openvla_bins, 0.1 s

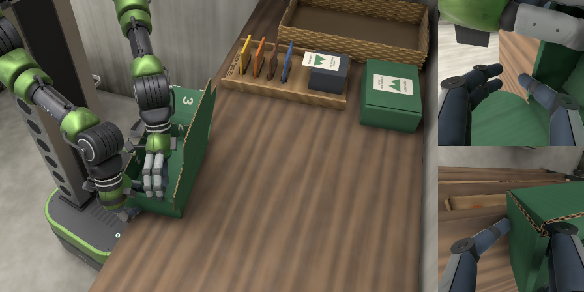R -204 149 1008, 25 41 88, 17 -91 38, 5, tips 0 -8 144, 12 15 146, -12 14 146. L -141 109 929, 0 96 -27, 16 27 95, 20, tips 0 18 145, 12 -19 147, -12 -19 146. Base. Camera 1687, 0 -67 -74

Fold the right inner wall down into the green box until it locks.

128 128 128 128 128 128 0 128 128 128 128 128 128 128 128 128 128 128 129 128 128 128 110 128 128 128 128 128 128 128 128 128 128 128 128
